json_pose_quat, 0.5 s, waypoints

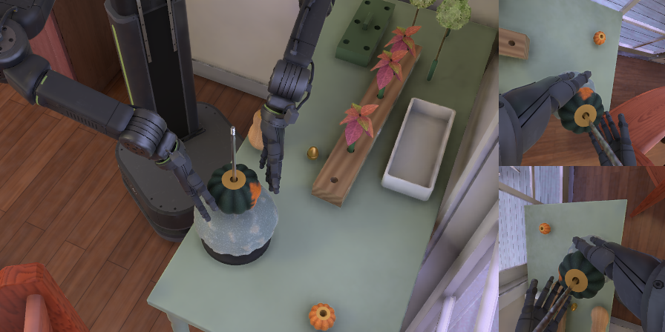R 599 -188 247, 31 88 -35, 22 -42 -88, 41, tips 58 74 73, 29 122 79, 5 132 82, -19 125 78, -41 104 69. L 613 -139 256, 0 -92 -39, -35 -36 86, 38, tips 58 -74 73, 28 -120 82, 4 -129 86, -19 -124 79, -41 -103 70. Base. Camera 1139 -499 1179, -47 33 -82, 56 83 0
{"right": {"position": [0.599, -0.188, 0.247], "rotation": [0.537, -0.821, -0.006, -0.194], "gripper": 0.041, "thumb": [0.058, 0.074, 0.073], "index": [0.029, 0.122, 0.079], "middle": [0.005, 0.132, 0.082], "ring": [-0.019, 0.125, 0.078], "little": [-0.041, 0.104, 0.069]}, "left": {"position": [0.613, -0.139, 0.256], "rotation": [0.545, 0.820, -0.147, 0.101], "gripper": 0.038, "thumb": [0.058, -0.074, 0.073], "index": [0.028, -0.120, 0.082], "middle": [0.004, -0.129, 0.086], "ring": [-0.019, -0.124, 0.079], "little": [-0.041, -0.103, 0.070]}, "base": [0.000, 0.000, 0.000]}

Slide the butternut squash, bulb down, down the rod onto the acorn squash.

{"right": {"position": [0.587, -0.210, 0.292], "thumb": [0.057, 0.074, 0.072], "index": [0.028, 0.122, 0.079], "middle": [0.004, 0.132, 0.082], "ring": [-0.019, 0.124, 0.079]}, "left": {"position": [0.607, -0.125, 0.291], "rotation": [0.544, 0.820, -0.151, 0.097], "thumb": [0.057, -0.074, 0.073], "index": [0.028, -0.122, 0.079], "middle": [0.004, -0.131, 0.083], "ring": [-0.019, -0.125, 0.078], "little": [-0.041, -0.104, 0.069]}}
